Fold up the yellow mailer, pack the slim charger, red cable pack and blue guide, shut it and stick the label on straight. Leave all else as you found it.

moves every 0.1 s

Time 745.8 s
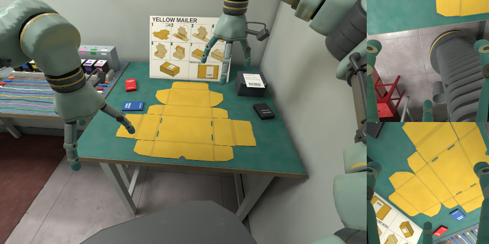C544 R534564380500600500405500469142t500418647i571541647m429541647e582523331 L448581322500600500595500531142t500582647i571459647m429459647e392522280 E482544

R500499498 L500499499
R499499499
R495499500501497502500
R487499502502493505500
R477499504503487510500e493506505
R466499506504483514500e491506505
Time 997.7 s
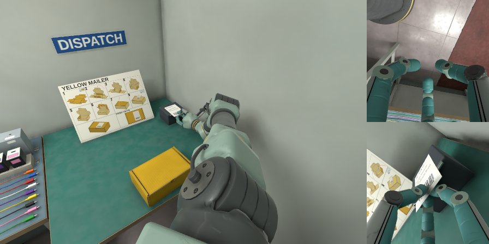C537 R496641458444516581509599487002t500490648i507504647m493504648e533575368 L397615193497600501483501401028t500522646i519489647m481489647e407552122 E430537

Rt500512494i489494492m513492491
Rt500514493i486492490m516490489
Ri487492491
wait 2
R502498497
R503498496
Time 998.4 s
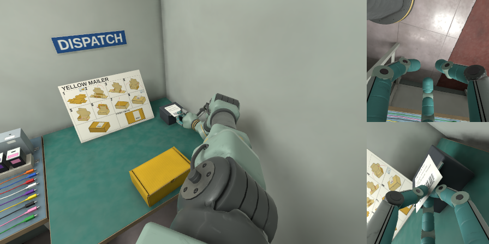C537 R496641458444516581509599487000t500492647i506504646m495504647e533575368 L397615193497600501483501401028t500522646i519489647m481489647e407552122 E430537

R504498494
R506497492
R507496490
R510495486
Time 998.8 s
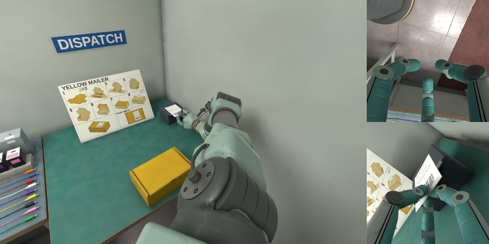C537 R497640456444516581509599487000t500492647i506504646m495503647e535574367 L398615193497600501483500401028t500522646i519489647m481489647e408552122 E430537

R511493485
R511493484m514491490
R512491482
R515487477
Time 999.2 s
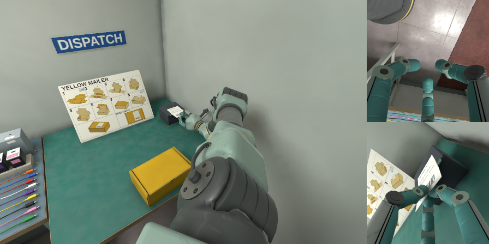C537 R500639452444516581509599487000t500492647i506504646m495503647e538570367 L397615193497600501483501401028t500522646i519489647m481489647e407552122 E430537

R519481472
R521473470
R519469471
R516465475
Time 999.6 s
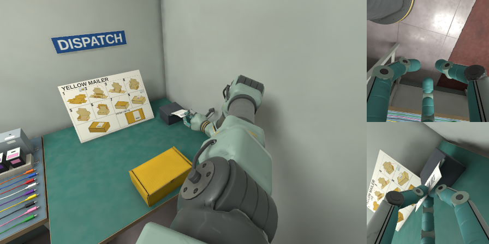C537 R506631443444516581509599487000t500492647i506504646m495503647e547560366 L397615193497600501483501401028t500522646i519489647m481489647e407552122 E430537

R514461478e534464486
R511463483
R508470487
R505480492
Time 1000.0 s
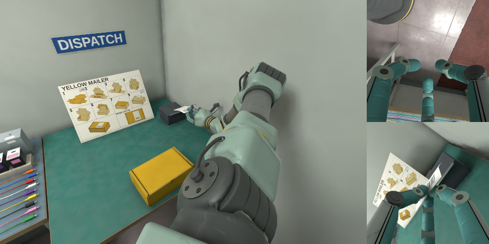C537 R510621438444516581509599487000t500492647i506504646m495503647e556549362 L397615193497600501483501401028t500522646i519489647m481489647e407552122 E430537

hold
hold
hold
R501498499
